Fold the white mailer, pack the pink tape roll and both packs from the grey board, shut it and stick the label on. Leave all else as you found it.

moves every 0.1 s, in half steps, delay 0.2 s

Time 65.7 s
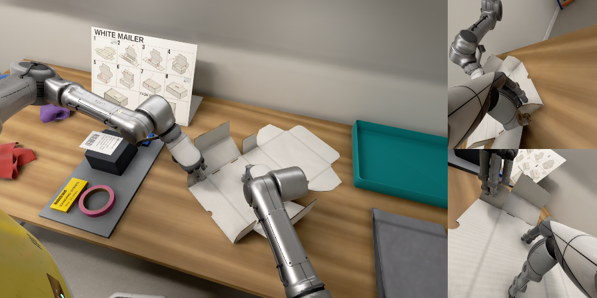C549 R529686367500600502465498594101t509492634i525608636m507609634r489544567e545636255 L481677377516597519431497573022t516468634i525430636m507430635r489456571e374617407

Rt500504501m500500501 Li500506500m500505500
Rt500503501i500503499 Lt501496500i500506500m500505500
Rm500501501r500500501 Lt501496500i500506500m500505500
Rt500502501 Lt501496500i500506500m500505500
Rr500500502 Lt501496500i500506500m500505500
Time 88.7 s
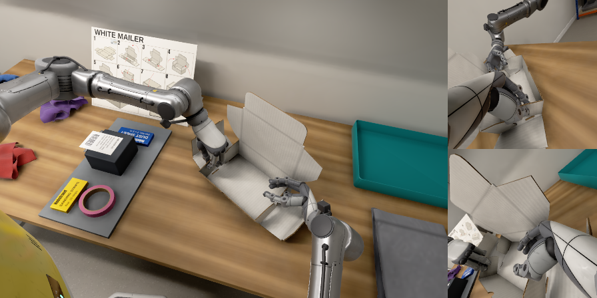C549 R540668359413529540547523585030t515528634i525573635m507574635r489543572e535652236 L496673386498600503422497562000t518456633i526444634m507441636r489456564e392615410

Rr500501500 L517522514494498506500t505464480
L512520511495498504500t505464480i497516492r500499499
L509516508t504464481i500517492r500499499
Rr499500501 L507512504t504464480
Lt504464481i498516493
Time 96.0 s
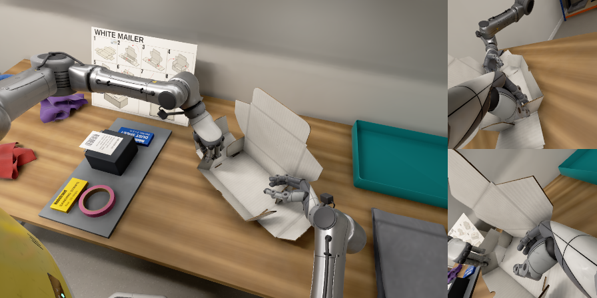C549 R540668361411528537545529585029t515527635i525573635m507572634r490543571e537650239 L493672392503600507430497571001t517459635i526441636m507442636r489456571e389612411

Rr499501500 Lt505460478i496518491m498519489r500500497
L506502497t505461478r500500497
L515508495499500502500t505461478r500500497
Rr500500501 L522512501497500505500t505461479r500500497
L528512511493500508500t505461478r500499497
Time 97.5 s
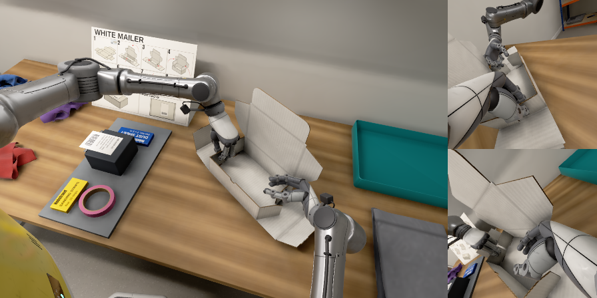C549 R540668360411528537544529585030t515527635i525573635m507574635r489544572e537650239 L503678397492600496430497572000t518456634i524443634m507442636r489454560e407615408

Lt505462479
R501518494498500508500 Lt504462479
R501522489509498500500r500499500 Lt504462479i498515493
R502526488518496497500 Lt504462479m497523485
R501528489521498496500m497501499 Lt504462479
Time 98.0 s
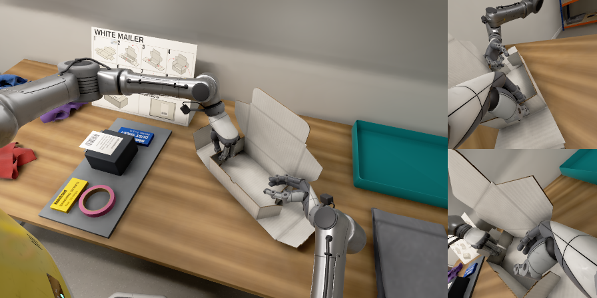C549 R540668360411529536544526586030t515527635i525573635m507574636r489544572e537650239 L503678397492600497430497572000t518456634i524443634m507442636r489454560e407615408

R502526492520500497500 Lt504462479
R501524494516502500500r500501500 Lt504462479
R502524497510506503500 L503506499t504462479
R502522501505510503500 Lt504462479
R501520503502514504500m498500500r500501501 Lt503462480
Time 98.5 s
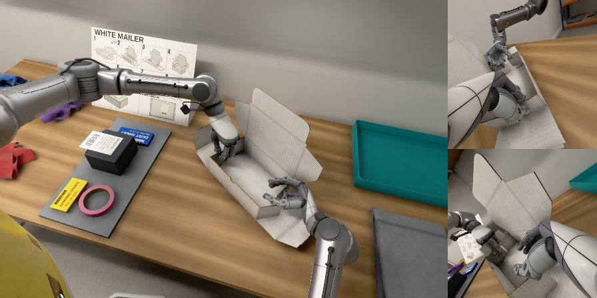C549 R540671359414530541544503590030t515527635i525573635m507575635r489543571e532655238 L503678397492600497430497572000t518456634i524443634m508442636r489454560e407615408

R501520503501518507500 Lt503462480i498514494
R501520503501518507500 Lt503462480
R502520504501518505500r500501501 Lt503462479
R503520502501516505500m496499500 Lt503462479
R504518500501512505500m496499501r500501502 Lt503462479m497523484
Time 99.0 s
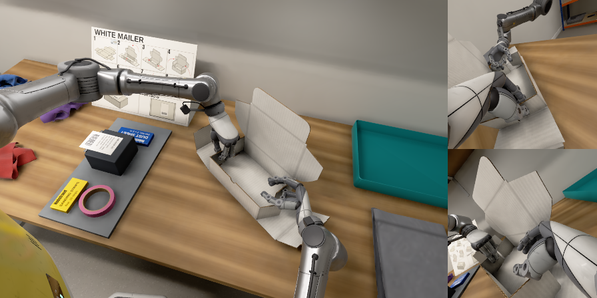C549 R539672362421530553555496584030t515527635i525573635m508575635r489543571e526660236 L503678397492600497430497572000t518456634i524443634m508442636r489454560e407615408

R505518499501508507500 Lt503462479
R507518499502506508500 Lt503462479
R508518498501506507500r499501502 Lt503462479
Lt502462479
Lt502462479
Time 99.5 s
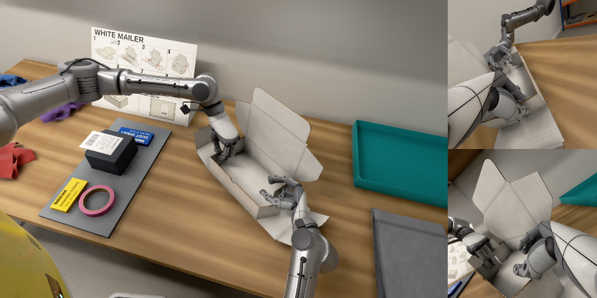C549 R539673363426529560560490579030t515527635i525573635m507574636r490543571e522663235 L503678397492600497430497572000t518456634i524443634m507442636r489454560e407615408

Rm496498499 Lt502462479
Lt502462479
R508516493496502511500 Lt502462479i499513494
R508510493488498516500 Lt502462479
R509508492484496521500t500498499i500502500m495500499 Lt502462480m497524484
R509508489485494519500t500497499i500504500m495502499 Lt501462479i496511495
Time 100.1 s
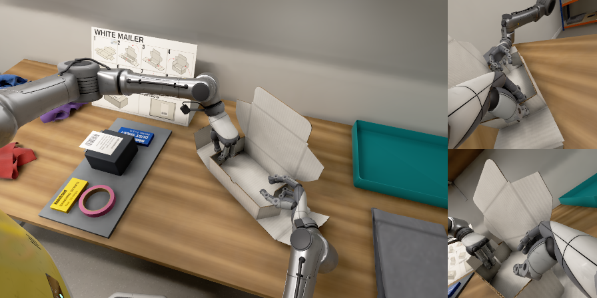C549 R539672363426530560560491579030t515527635i525573635m507574635r489543572e522663234 L503678397492600497430497572000t518456634i526443634m507442636r489454560e407615408

R506510485488494516500t500499500i500502500m495502500r500501500 Lt501462480
R504514484492496514500t499496500i500504500m495505500 Lt501462479
R503516486496498511500m495505501 Lt501462480i498512495
R502518488498500508500t499494500i500506500m494509500r500500499 Lt501462480
R503520490499502506500t499495500i500505500m494509500 Lt501462480
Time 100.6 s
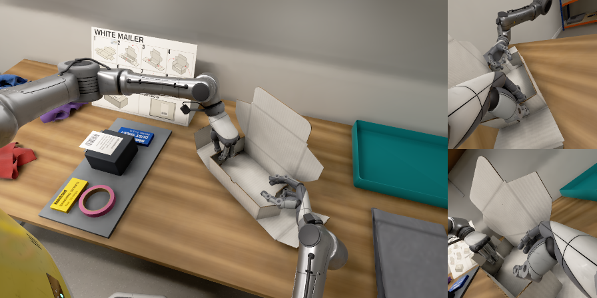C549 R539671361420529553555501583037t514524634i525578635m507577635r489545572e527660235 L503678397492600497430497572000t518456634i524443634m508442636r489454560e407615408

R502522492504504505500m494508500r500499499 Lt501462479
R504524493507504504500m494506500 Lt501462479
R506524494508504502500 Lt501462479i497511495
R504528493508506502500 Lt501462479m497524483
R503526495507508504500t500498500m495500500 Lt501463479
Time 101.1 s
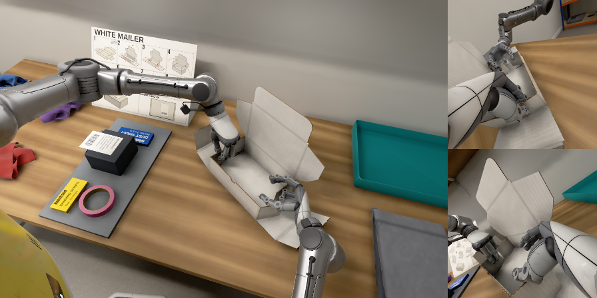C549 R539672361421530554555493583050t513519634i525583635m506587635r489544571e525661234 L503678397492600497430497572000t518456634i526443634m508442636r489454560e407615408

R505524496504508505500m496499500r501500500 Lt501463479
Rm496498500 Lt501463479
Rm497501500r500500501 Lt501463480
Rt500503500i500499500m500499500r499500500 Lt501463480
R503522495501502510500m501499500r500500498 Lt501463480
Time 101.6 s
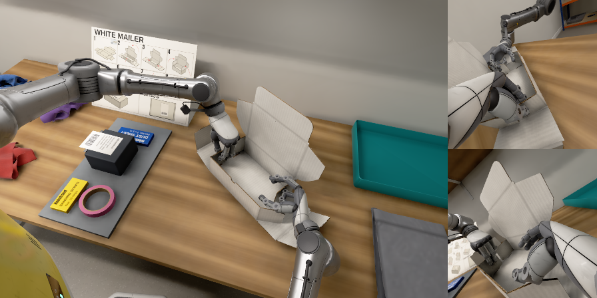C549 R539673361425530558557486581051t513518634i525583635m506587635r490543571e522663234 L503678397492600497430497572000t518456634i525443634m507442636r489454560e407615408

Lt501463480
R501520494r500501498 Lt500463480
Rt500499500m498498500 Lt500463480
Lt500463480
Rt499498500m498499500 Lt500469485i498509496m498520487
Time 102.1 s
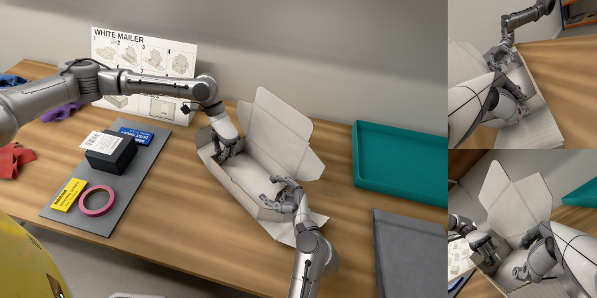C549 R539673361425530558558488581047t514522634i525583635m509587635r489544568e522663234 L503678397492600497430497572000t518456634i525443634m507442636r489454560e407615408

Rr500500501 Lt499488496i499503499m499508496
Lt500501500i500499500m499500500
Lm500499500
Ri500501500 Li500499500
Rr500500501 Lt500500499i500499500m500499500
Rt500498500 Lt500502500i500498500m500498500
Lt499506500i500493500m500492499r500501503
Lt498509500i500490501m500490499r500502506
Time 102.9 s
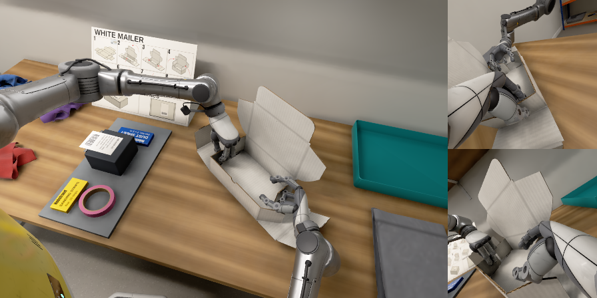C549 R539673361425530558558488581048t514521634i525583635m509587635r489544569e522663234 L503678397492600497430497572002t517458634i525441635m507440636r489454560e407616408

Lt499507500m500493499r500503507
Li500497501m500498500r500501506
Lr500501505
Lr500500503
Lr500500502
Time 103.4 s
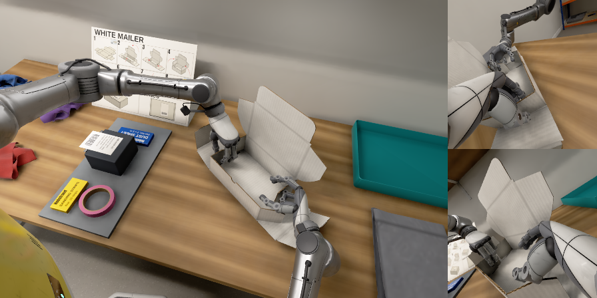C549 R539673361425530559558488581049t514520634i525583635m509587635r489544569e522663234 L503679397493600497430497571020t516467634i525431636m507431635r489457568e407616408

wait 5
L502500501
hold
hold
hold
L499466502
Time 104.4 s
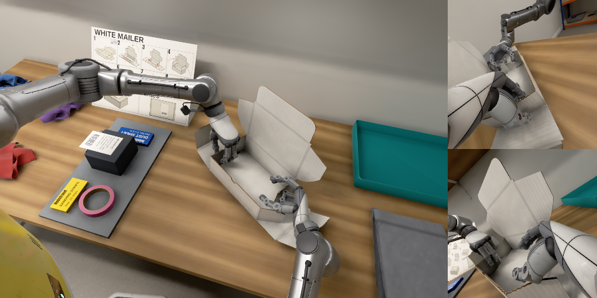C549 R539673361425530558558488581049t514520634i525583635m509587635r489544569e522663234 L503679398493600497430497571020t516467634i525431636m507431635r489456571e407616408

L496434507499500497500t500502500i500498500m500499500e491462516
L489426519499500495500t500503500i500497500m500497500
Ri500499500 L483432530499500493500
L480442539500500488500
L478454543498500487500
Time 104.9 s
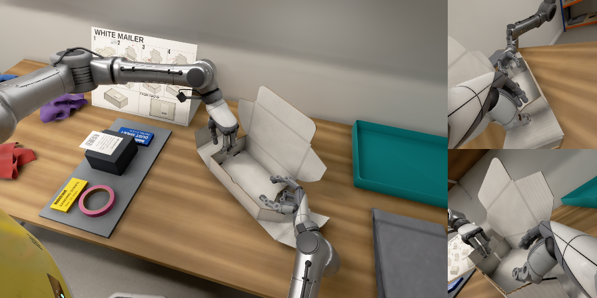C549 R539673361425530559558488581049t514520634i525583635m509587635r489544569e522663234 L502666401496600497430499571024t515470634i525429636m507429635r489456571e404609411

L482472531498500492500
L493486517
hold
L503498499500500500500
hold
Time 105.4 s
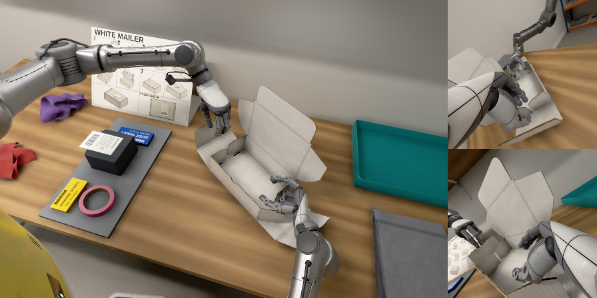C549 R539673361425530558558488581049t514520634i525583635m509587635r489544569e522663234 L498657409503600496430505571026t515470634i525429636m507428636r489456571e396605413

Ri500501500
L497500501498500499500t500498500i500503500m500502500
L483496513492496491500t500496499i500503499m500502499
L468492528485490482500t501487497i499507498m500506498r500500498
Rt500501500i500499500m497498500 L459496539481488477500t500499500i500501500m500502500r500500501
Rr500500499 L457502542479488476500t500495499i500504499m500503499r500500499
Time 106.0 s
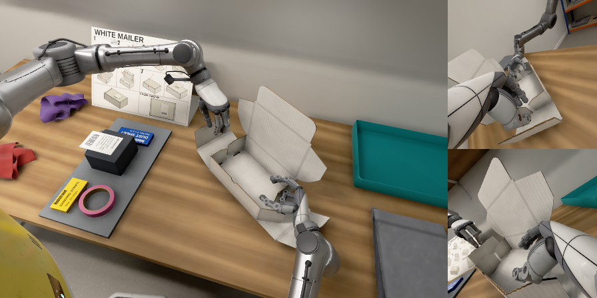C549 R540673361425530559558488581049t514520634i525583635m510587635r489544569e522663234 L496656410507600494429509570022t515469634i525431636m507430635r489456571e393605413

L459510539477486475500t499506502i501498501m500499501r500500501
L465518533479486476500t499503502
Rt500499500 L471528527479486476500t499504501e464536482
L477536519480488475500t500501500e475546479
Rt500498500m497499500 L487548511482492476500
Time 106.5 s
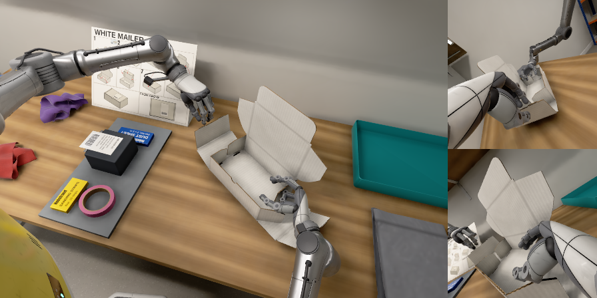C549 R540673361425530559558488581047t514521634i525582635m509587635r489544569e522663234 L486657419530593477427538557018t516466634i526433635m507432635r489457571e378613409

Rr500500501 L496556500483494477500
Ri500501500 L510550487486498480500
L521536475491500488500t500501500i500498500m500498500
L524520470497500494500t500503500i500497500m500497500
L522510469t500501500i500499500m500499500
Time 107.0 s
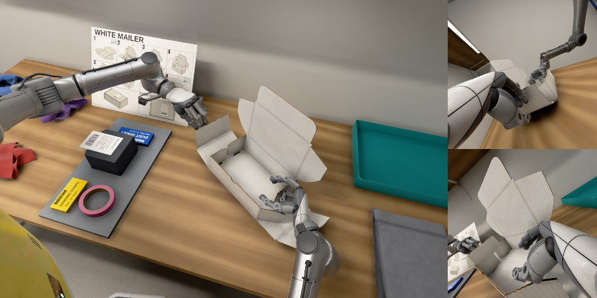C549 R540673361425530559558488581048t514520634i525583635m509587635r489544569e522663234 L484669421551579466434562543019t516467634i526432636m507432635r489457571e376628402

L520504472500500500500t499504500i500496500m500496500
Rt500498500m497496500r500500502 L519502471t500501500i500498500m500498500
Rm496496500r500500503 L519496474t499504500i500494500m500496500e504498500
Rm496495500r500500503 L520490472t500501500i500496500m500499500e507494504
Rm495496501r500500502 L528486470498506499500t499504500i500493500m500496500
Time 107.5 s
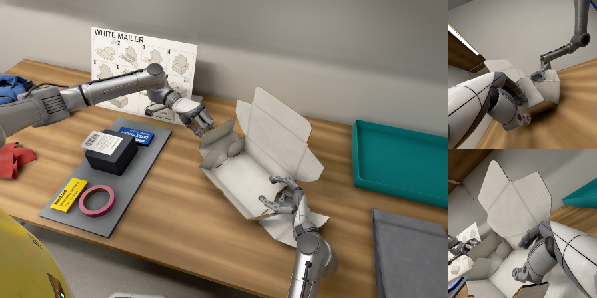C549 R539674361425529559557485581050t513519634i525583635m510587635r489544570e521664234 L490672414554576464436564542026t515471634i526429635m507428635r489457571e377632400

Rm495496501 L537484468499512497500t500501500i500496500m500499500
Rm495497500 L545486470499516497500t499504500i500493500m500496500
Rm494497500 L547490469500516500500t499507500i500490500m500494500
L548500468504516505500t499508500i500488500m500493500
Rr499500500 L547508467508516509500t499505500
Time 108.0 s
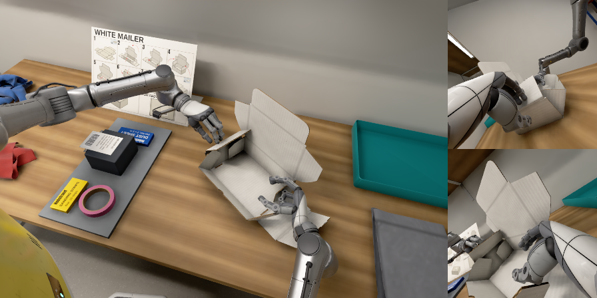C549 R539674361425529559557485581049t513518634i525583635m510583636r489543572e521663234 L498668406552575459441566547035t515474634i525423635m507424635r489457571e384632401

L538512473516512516500i500497500e549476514
Rm494498499r500500499 L530516480520508521500t501496500i500501501m500500501e536466518
L518516485522504522500i500505501m500502502
Rm494499499 L511514488520500521500i500505500m500502502
Rm494499500 L509518489520500521500t500499500i500505500
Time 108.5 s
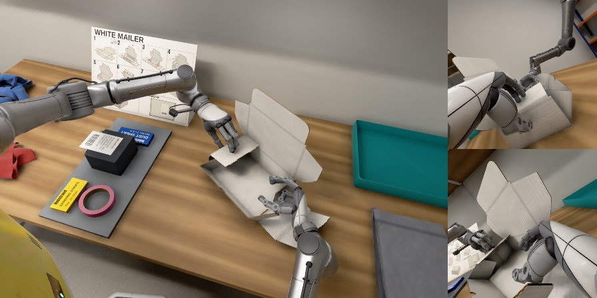C549 R539674361425529559557485581049t513518634i525583635m508583635r489543572e521663234 L508670399539584461441555560049t513481634i525412635m507419633r489457571e398628404

L508524491521500524500t500498500i500505500m500501503
L508532491524500527500t501497500i500505500
L507540492527500529500t501496500i500506500m500500503
L504550498526500527500t501496500i500509500m499500503
L499558502521498524500t500501500i500511501m499501503
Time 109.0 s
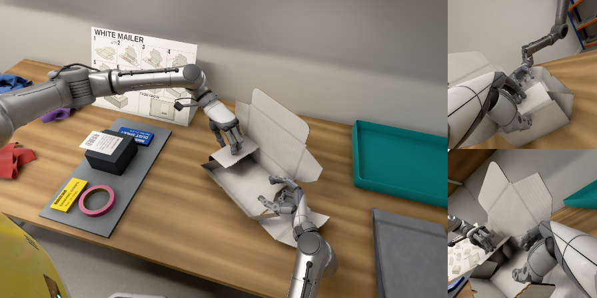C549 R539673361425529559557484581050t513518634i525583635m506584635r489543571e521663235 L509668398524594477434533568039t514476634i526417635m507424632r489457571e401619408

Rm496497500 L494564506t500501500m499505503
L492570509m500502503
L490574513508500509500i499511501m500505502
R506506506499500502500 L506506506499500502500i499512500m500508502
Rm497496500 Li499514500
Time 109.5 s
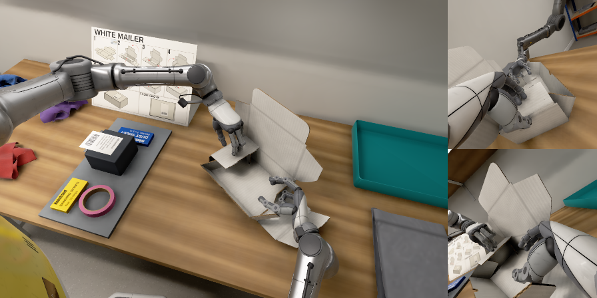C549 R539673360424529559557484581050t513518634i525583635m506585635r489543572e521663235 L510667398515598485432521570036t514475634i526419635m507426634r489457571e404615409

Li500507499m499503500
Rr499501500 Li500505500m499501501
Lt501495499i499504499m499501500r500500499
Rm498500500 Lt501491498i499505498m500503499r500500498
Lt501491498m500502499
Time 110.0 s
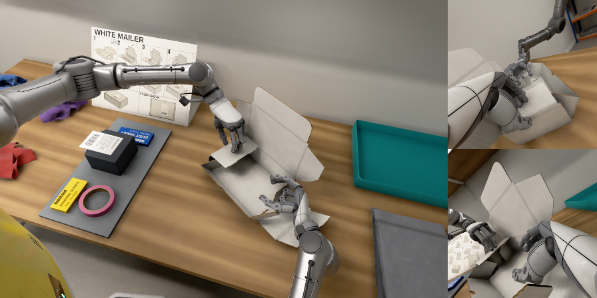C549 R539673362425530558556483581049t513518634i525583635m505582635r489543571e521663235 L511666398516597483432523570029t514476634i526429636m507433635r489457571e404615409

R499510497494500510500m499500500 Lt501491499i499507499m500503500r500500498
R500512496488498516500r501500500 Lt501492499i499507499m500503500
R502510492480496523500 L495494501t500493499i499506499m500501500
R505508491473494526500 L491472504t500496499i500502499m500497500r500500501
R507506492469492526500 L486450504507500504500t500501500i500494500m500492500r500500503
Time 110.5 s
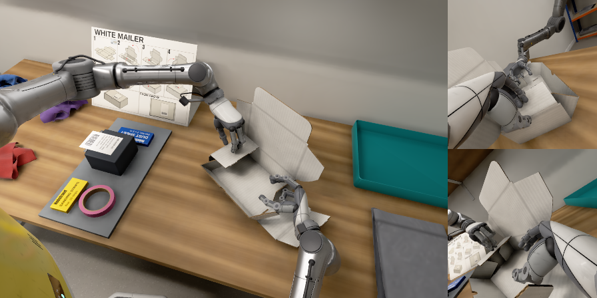C549 R539673362423529557556487582050t513518634i525583635m507584635r489544571e522662235 L511666398515598484432522570026t515473634i526429636m507434635r489456569e404614409

R507506492467492525500 L479442500511500509500t499504501i501492501m500492501e486450517
R507506492470492524500 L475442495514500512500i500493501
R507506492474490522500m496502501 L472442493516500516500i500497500
R506508494477492519500m495502501 L478460494511500513500
R505510496481494517500m495503500 L492482498504500505500i500501500
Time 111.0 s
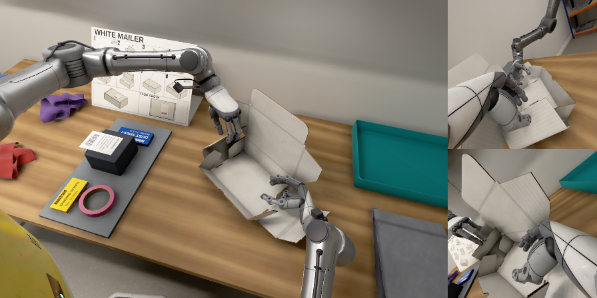C549 R540670360415528545550514585048t513518634i525583635m509581635r489544571e531656236 L506654399509599491431513571029t515472634i526426636m507426635r489456571e400604413

R503512495485496514500 L498498499
R501514494489498512500m494503500
R501516494491500511500
Rm494503500
Rm494503500
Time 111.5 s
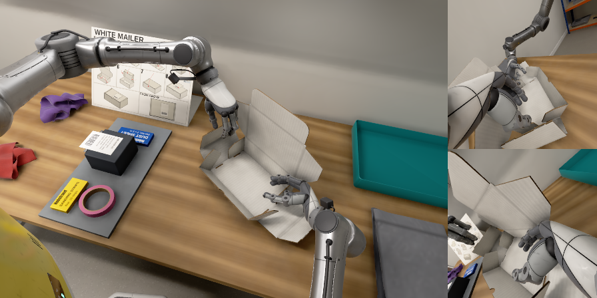C549 R540668360412528538545526586049t513518634i525583635m508582635r489544571e536651238 L502648399504600497430505572030t515473634i525426636m507426635r489456571e398600414

hold
Rm494503499
Rm494503499
L503500499
Rm494503500
L504500498
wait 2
R504520493490498513500 L486530480507500504500
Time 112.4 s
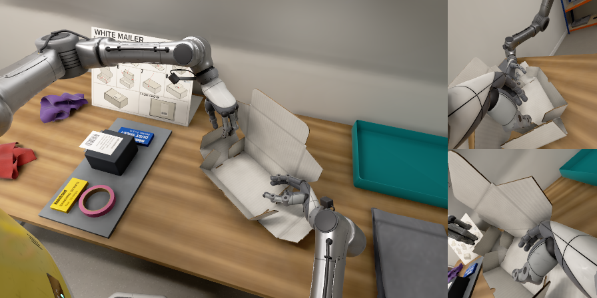C549 R540668360412528537545526586049t513518634i525583635m507583635r490544571e536651238 L502648398504600497430505572030t515473634i525426636m507426635r489456571e399600414

R504520493488496514500m494503501 L471562463513498505500
Rm494504501 L471574463514498503500
L478574474511500501500
L490572485
L499562493502500501500
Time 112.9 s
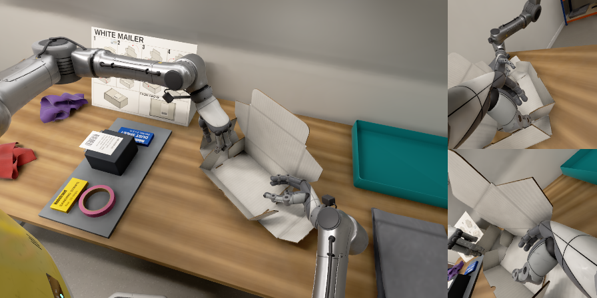C549 R540668359411529535543528586050t513518634i525583635m507584636r490544571e537650239 L497661393501600505430497571030t515473634i525426636m507426635r489456571e395603413

L501536498
Rm494502499 L501512498
hold
Lt500498500i500502500m500502500
Lt501495500i500505500m500505500
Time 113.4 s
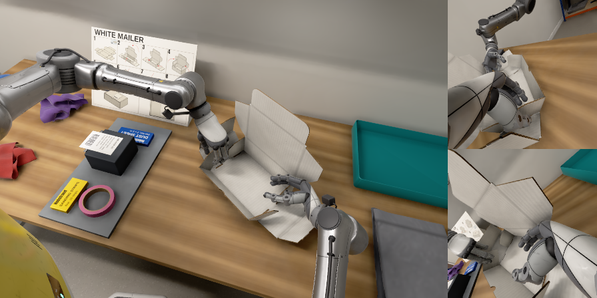C549 R541668359411529535543528586049t513518634i525583635m507583635r490544571e537650239 L496672391501600507430496571030t515473634i525426636m507426635r489456571e394610411

Lt501495500i500505500m500505500
Lt501496500i500506500m500505500
Rm494504500 Lt501496500i500506500m500505500
Lt501496500i500506500m500505500
Lt501496500i500506500m500505500
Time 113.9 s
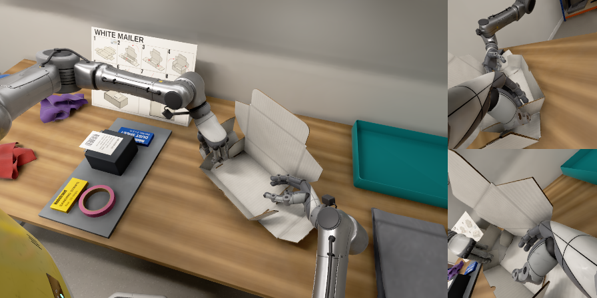C549 R541668359411529535543528586049t513518634i525583635m507583635r490544571e537650239 L496672391501600507430496571018t516467634i525433636m507432636r489456571e394610411

Lt501496500i500506500m500506500
Lt501496500i500506500m500506500
Lt501496500i500506499m500506499
Lt501496500m500505499
Lt500494498i499504498
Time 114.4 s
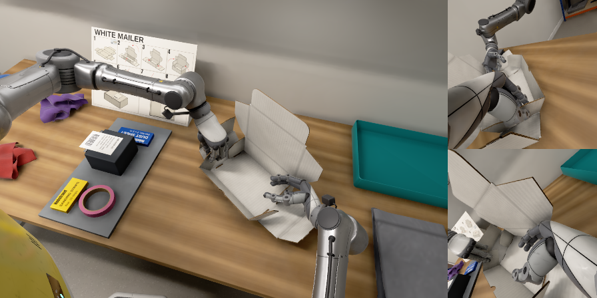C549 R540668359411529535543528586049t513518634i525583635m507583635r490544571e537650239 L496672391501600507430496571003t517461634i526442636m507441636r489456571e394610411

Lt502479491i497511495m499509495r500500497
Lt504466483i495517492m498515491
L504502500t505463480i495519491m498517489r500500497
Rm495504500 L515510506496500502500t504464481i495520491r500500497
L527518513494500506500t504464481r500500497
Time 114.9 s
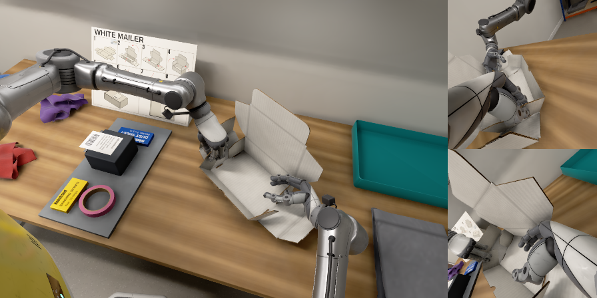C549 R541668359411529535543528586049t513518634i525583635m507583635r490544571e537650239 L496672391501600507430496571000t517458634i523444635m508445634r489456569e394610411

L532522516492500509500t504464481i496519491r500500497
Rm495503501 L529526519492500509500t504463480i494517491r500499497
L523526516493500508500t504463480m498517490r500499497
Rr500500501 L518520513494498506500t504464480i495518491r500499497
L512518511497498505500t504464480
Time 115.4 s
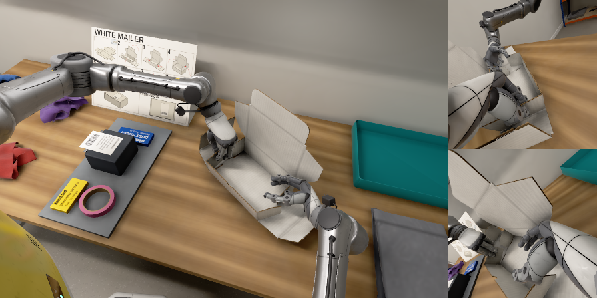C549 R541668359411529535542528586050t513518634i525583635m507585636r490544571e537650239 L502676395495600500430496571000t517458633i526445635m507445634r489456564e403612410

Rm494502499 L509516508t504464481m498518489r500499498e520500497
Rm494501499r499500501 L507512504500500500500t504464481
Lt504464481r500498499
Lt504464481
Lt504464481
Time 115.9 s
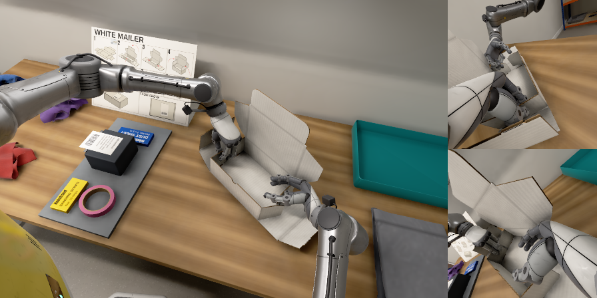C549 R541668359411529535543528586050t513518634i525583635m507584635r489543572e537650239 L504678397491600496430497571000t517458633i526445635m507444635r489454560e409612409

R503522495495500513500 Lt504464481
R502528492505496507500 Lt504464481
R502534488516494500500 Lt504464481
R502536488521494500500m495502500 Lt504464481
R503536490520494502500r501500500 Lt504464481m497519488
R502534492514498503500m495501500 Lt504464481
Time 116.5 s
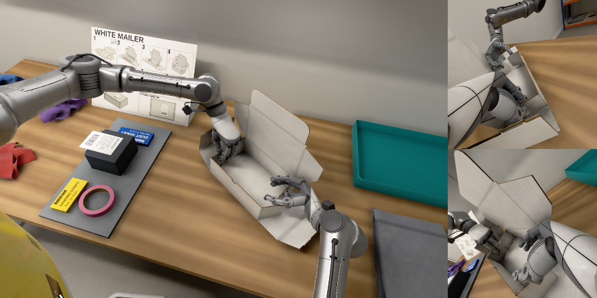C549 R541669358411530534541518590050t513518634i525583635m507584635r489543572e535652240 L504678397492600496430497571000t517457633i526445635m507444635r489453560e409612409

R501532494510500506500 Lt504464481
R500532496509500505500m495500500 Lt504464481
R503536495507500504500 Lt504464481i495518492m497519488
R501538494505500503500t499496500 Lt504464481
R501538494505502503500t499494500m497499500 Lt504464481
